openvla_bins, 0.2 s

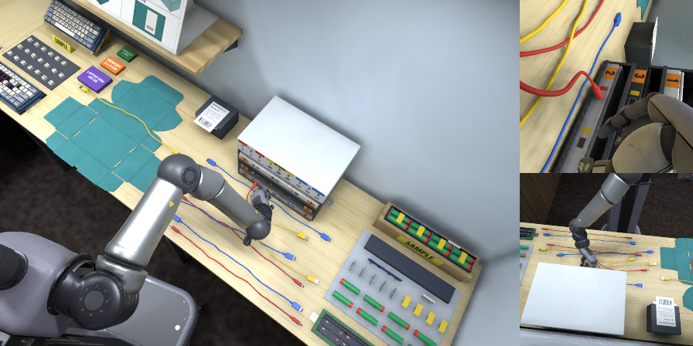R 27 93 1148, 51 8 86, -50 -78 37, 15, tips 13 20 104, 13 58 105, 5 37 62, -9 34 55. Base. Camera 1130, 5 -45 -89

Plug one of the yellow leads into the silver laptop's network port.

143 140 122 125 135 154 36 128 132 127 128 124 127 128 128 128 128 127 128 128 128 128
